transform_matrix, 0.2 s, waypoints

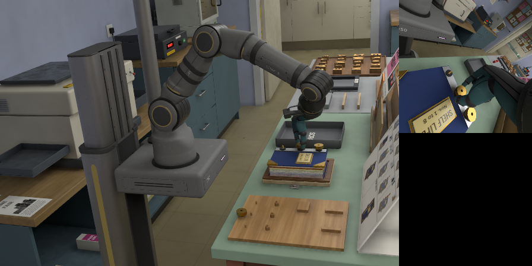R 447 -4 73, 0 -1 -100, -44 90 -1, 15, tips 12 20 105, 13 58 106, 5 37 53. Base. Camera 635 -1274 588, -34 88 -34, 94 32 -10
matrix: -0.898 -0.440 0.001 0.447 -0.440 0.898 -0.010 -0.004 0.004 -0.009 -1.000 0.073; gripper: 0.015; thumb: 0.012 0.020 0.105; index: 0.013 0.058 0.106; middle: 0.005 0.037 0.053
base: 0.000 0.000 0.000

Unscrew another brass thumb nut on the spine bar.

matrix: -0.985 0.173 0.004 0.446 0.173 0.985 0.001 -0.004 -0.003 0.002 -1.000 0.074; gripper: 0.020; thumb: 0.013 0.016 0.104; index: 0.013 0.061 0.106; middle: 0.005 0.037 0.059
